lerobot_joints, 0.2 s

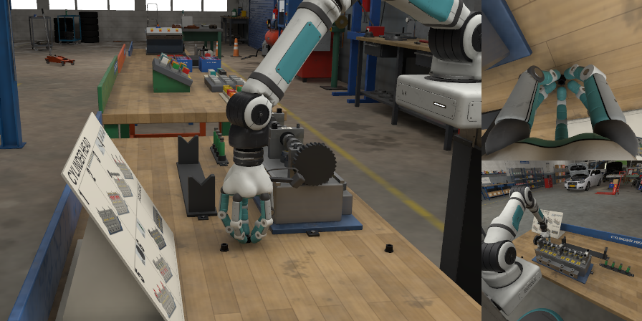R joints -24 59 80 0 41 6, 627 253 18, 0 0 -100, 95 31 0, 21, tips 0 -17 147, 19 -6 146, 11 15 147, -12 16 147, -18 -6 147. Torso joints 733. Base. Camera 825 1316 466, -16 -95 -26, -99 17 1
{"j1.pos": -23.9, "j2.pos": 58.8, "j3.pos": 79.8, "j4.pos": 0.1, "j5.pos": 41.3, "j6.pos": 5.6, "grip.pos": 13, "thumb_x.pos": 0.0, "thumb_y.pos": -17.4, "thumb_z.pos": 146.7, "index_x.pos": 19.3, "index_y.pos": -6.4, "index_z.pos": 146.4, "middle_x.pos": 11.1, "middle_y.pos": 15.4, "middle_z.pos": 146.7, "ring_x.pos": -11.6, "ring_y.pos": 15.6, "ring_z.pos": 146.6, "little_x.pos": -17.6, "little_y.pos": -5.7, "little_z.pos": 146.8, "t1.pos": 733.1, "forward.pos": 0.0, "left.pos": 0.0, "turn_left.pos": 0.0}

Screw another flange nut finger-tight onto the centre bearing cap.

{"j1.pos": -23.9, "j2.pos": 59.0, "j3.pos": 79.8, "j4.pos": 0.1, "j5.pos": 41.0, "j6.pos": 5.6, "grip.pos": 8, "thumb_x.pos": 0.0, "thumb_y.pos": -12.4, "thumb_z.pos": 146.7, "index_x.pos": 15.3, "index_y.pos": -4.4, "index_z.pos": 146.4, "middle_x.pos": 8.1, "middle_y.pos": 11.4, "middle_z.pos": 146.7, "ring_x.pos": -8.6, "ring_y.pos": 11.6, "ring_z.pos": 146.5, "little_x.pos": -12.6, "little_y.pos": -3.6, "little_z.pos": 146.8, "t1.pos": 733.1, "forward.pos": -0.1, "left.pos": 0.1, "turn_left.pos": 0.0}
